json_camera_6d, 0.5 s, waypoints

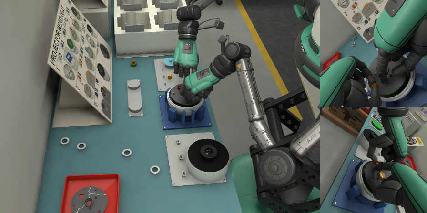R 98 -85 1200, -1 77 64, -7 63 -77, 0, tips 33 78 95, 29 110 121, 5 40 63, -10 37 59, -22 38 54. L 108 -20 1134, -2 71 70, 100 -4 7, 1, tips 19 -35 106, 18 -56 109, 7 -45 63, -10 -43 56, -22 -42 51. Base. Camera 1672, 0 -71 -71
{"right": {"position": [0.098, -0.085, 1.200], "rotation": [0.997, 0.054, -0.050, -0.073, 0.634, -0.770], "gripper": 0.000, "thumb": [0.033, 0.078, 0.095], "index": [0.029, 0.110, 0.121], "middle": [0.005, 0.040, 0.063], "ring": [-0.010, 0.037, 0.059], "little": [-0.022, 0.038, 0.054]}, "left": {"position": [0.108, -0.020, 1.134], "rotation": [-0.080, -0.702, 0.707, 0.997, -0.042, 0.070], "gripper": 0.001, "thumb": [0.019, -0.035, 0.106], "index": [0.018, -0.056, 0.109], "middle": [0.007, -0.045, 0.063], "ring": [-0.010, -0.043, 0.056], "little": [-0.022, -0.042, 0.051]}, "base": [0.000, 0.000, 0.000]}

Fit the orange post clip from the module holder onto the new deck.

{"right": {"position": [0.097, -0.122, 1.189], "rotation": [0.997, 0.054, -0.050, -0.073, 0.666, -0.742], "gripper": 0.000, "thumb": [0.034, 0.078, 0.095], "index": [0.027, 0.095, 0.126], "middle": [0.005, 0.040, 0.063], "ring": [-0.010, 0.037, 0.059], "little": [-0.022, 0.038, 0.055]}, "left": {"position": [0.108, -0.019, 1.135], "rotation": [-0.079, -0.702, 0.708, 0.997, -0.044, 0.069], "gripper": 0.012, "thumb": [0.019, -0.029, 0.107], "index": [0.017, -0.066, 0.108], "middle": [0.007, -0.043, 0.068], "ring": [-0.010, -0.041, 0.060], "little": [-0.022, -0.040, 0.054]}, "base": [0.000, 0.000, 0.000]}
